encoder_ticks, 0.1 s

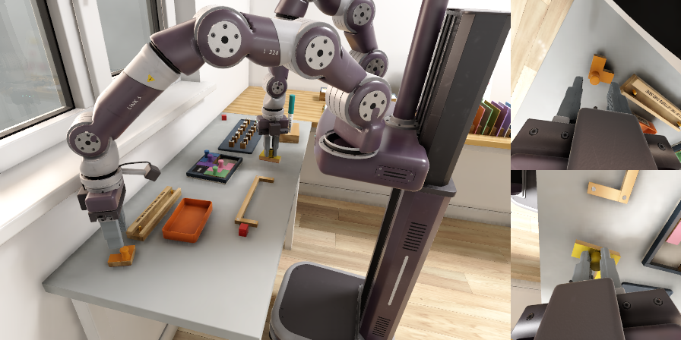R joints -33 26 26 120 0 8 -87, 305 -30 64, 0 0 -100, 87 50 0, 16. L joints 36 52 18 61 0 48 -4, 475 492 81, 0 0 -100, 53 -85 0, 38. Torso joints 695. Base. Camera 53 854 518, 28 -82 -50, -94 -34 3
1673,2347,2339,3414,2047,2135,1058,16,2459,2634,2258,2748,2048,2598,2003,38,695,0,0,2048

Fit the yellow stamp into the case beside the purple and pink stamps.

1686,2315,2296,3400,2046,2225,1199,0,2459,2636,2257,2746,2047,2599,2003,38,695,0,0,2048
